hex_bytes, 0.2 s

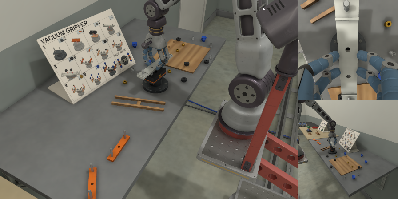R 29 627 985, 0 100 0, -81 0 59, 31, tips 18 -23 146, 18 23 146, -18 23 146, -18 -23 146. Base. Camera 750, 0 65 76, 100 0 0

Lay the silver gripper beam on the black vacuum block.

802803829800800800DF7800800800800800800800800800800800800800800800
